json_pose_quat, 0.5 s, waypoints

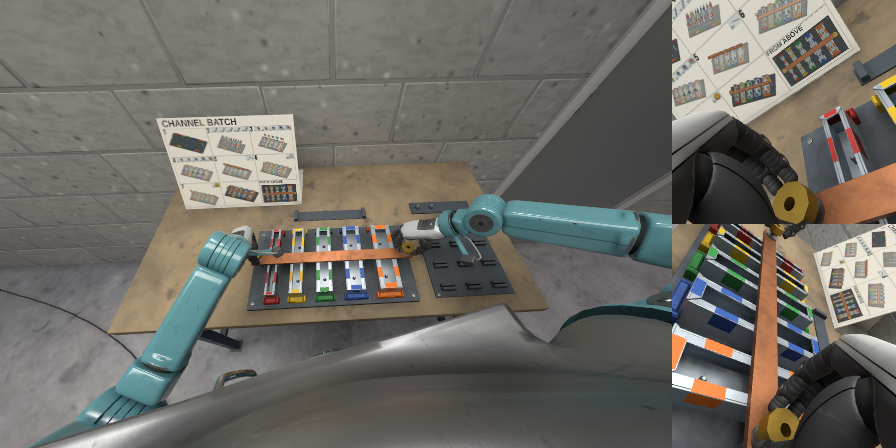R 350 -290 81, -1 0 -100, 62 78 0, 25, tips 15 26 124, 21 64 125, 4 68 125. L 446 125 83, 0 0 -100, -99 -14 0, 35, tips 15 -21 125, 21 -71 126, 4 -72 125. Base. Head -15 55. Camera 109 -18 639, 55 -15 -82, -26 -97 0
{"right": {"position": [0.350, -0.290, 0.081], "rotation": [0.002, -0.331, -0.944, 0.002], "gripper": 0.025, "thumb": [0.015, 0.026, 0.124], "index": [0.021, 0.064, 0.125], "middle": [0.004, 0.068, 0.125]}, "left": {"position": [0.446, 0.125, 0.083], "rotation": [0.002, -0.754, 0.657, 0.001], "gripper": 0.035, "thumb": [0.015, -0.021, 0.125], "index": [0.021, -0.071, 0.126], "middle": [0.004, -0.072, 0.125]}, "base": [0.000, 0.000, 0.000], "head": [-0.261, 0.961]}

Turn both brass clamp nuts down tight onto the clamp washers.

{"right": {"position": [0.355, -0.288, 0.081], "rotation": [0.002, -0.688, -0.726, 0.001], "gripper": 0.010, "thumb": [0.016, 0.050, 0.116], "index": [0.020, 0.052, 0.121], "middle": [0.005, 0.058, 0.121]}, "left": {"position": [0.446, 0.124, 0.082], "rotation": [0.001, -0.677, 0.736, 0.002], "gripper": 0.029, "thumb": [0.015, -0.022, 0.125], "index": [0.021, -0.064, 0.126], "middle": [0.004, -0.064, 0.125]}}
